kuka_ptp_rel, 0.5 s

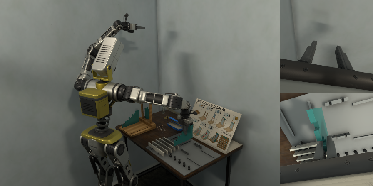R joints 52 90 -79 103 83 -64 38, 327 -476 133, 1 -1 -100, -39 -92 0, 5. L joints 136 12 -74 60 -105 64 37, 539 -8 848, 90 -39 -17, -39 -92 0, 48. Torso joints 455. Base. Camera -1162 -1115 1018, 78 53 -33, 54 -84 -6

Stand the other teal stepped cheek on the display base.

R: PTP_REL {A1 8.92, A2 -9.11, A3 -8.52, A4 15.23, A5 -10.33, A6 -5.80, A7 25.72}
R: GRIP(0.5)
L: PTP_REL {A1 0.05, A2 -0.05, A3 0.02, A4 -0.12, A5 0.04, A6 0.02, A7 -0.07}
